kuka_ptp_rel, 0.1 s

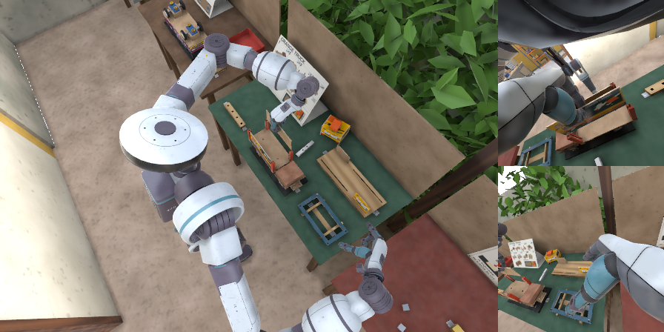R joints -21 57 49 112 112 -69 13, 447 -505 330, 0 76 -65, 100 0 0, 79, tips 21 -10 153, 22 125 154, 8 54 93. L joints 97 36 -91 101 124 -104 -111, 513 103 258, -10 1 -100, 100 0 -10, 0, tips 21 -48 153, 30 -66 154, 5 -67 154. Torso joints 543. Base. Camera 54 -559 1574, 16 39 -91, 84 -54 -9

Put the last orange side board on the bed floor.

R: GRIP(79.7)
L: PTP_REL {A1 -0.20, A2 0.07, A3 -0.04, A4 -0.02, A5 -0.23, A6 0.06, A7 -0.14}
